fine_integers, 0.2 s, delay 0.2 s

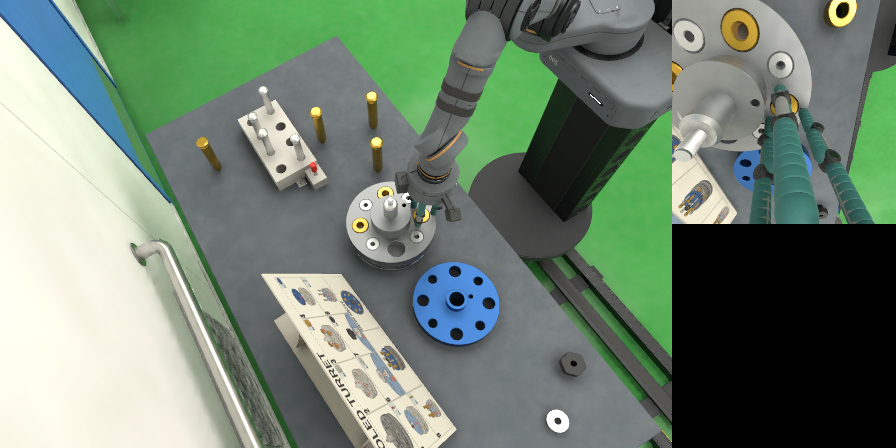R 552 69 92, 4 -6 -100, -79 -61 1, 40. Base. Camera 877 463 1122, -12 -42 -90, -86 49 -11
55235,6902,9187,27894,-13662,874,3975,0,0,0

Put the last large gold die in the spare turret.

55136,6879,9788,27929,-13601,880,5172,0,0,0
